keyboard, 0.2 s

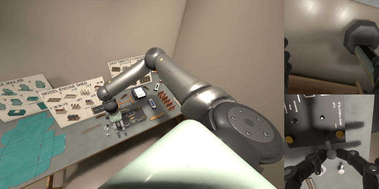R -168 651 298, 2 100 -1, 39 -2 -92, 11, tips 0 -15 144, 23 83 143, 0 13 145, -23 79 145. L -547 356 -135, 0 100 0, 82 0 57, 126, tips 0 76 145, 23 -74 147, 0 -74 147, -23 -74 147. Base. Head -34 49. Camera 740, 0 75 66, 100 0 0

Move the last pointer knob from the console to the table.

R> a25 f15 s26 q1 x11 index 0 -3 2
